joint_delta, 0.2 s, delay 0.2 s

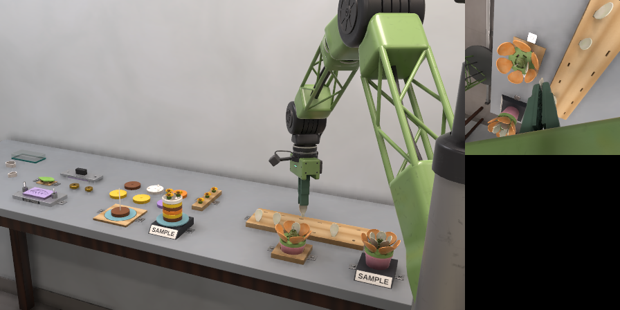R joints -1 39 95 1 54 -91, 857 19 110, -14 1 -99, 99 2 -14, 3. Torso joints 571. Base. Camera -390 433 695, 93 -16 -32, -17 -99 2

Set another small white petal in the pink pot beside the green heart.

R449483548435469263497 B500500500
